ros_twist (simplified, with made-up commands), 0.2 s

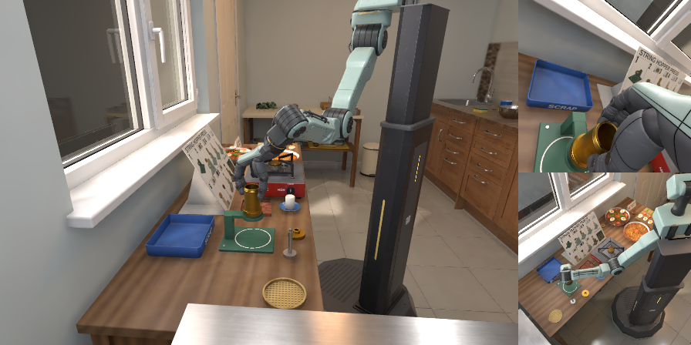R 84 650 178, 1 -1 -100, 100 9 1, 46, tips 20 22 149, 31 87 150, 8 88 150, -13 52 67. Base. Camera -546 1249 561, 66 -66 -35, -71 -71 -1

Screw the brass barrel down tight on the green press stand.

twist: {linear: {x: -0.002, y: 0.001, z: 0.001}, angular: {x: 0.02, y: 0.03, z: 1.38}}
gripper: {position: 0.056}
thumb: {thumb_x: -0.002, thumb_y: -0.025, thumb_z: -0.003}
index: {index_x: 0.000, index_y: 0.022, index_z: 0.000}
middle: {middle_x: 0.000, middle_y: 0.022, middle_z: 0.000}
ring: {ring_x: 0.000, ring_y: -0.008, ring_z: 0.023}
cmd_vel: {linear: {x: 0.000, y: 0.000}, angular: {z: 0.00}}
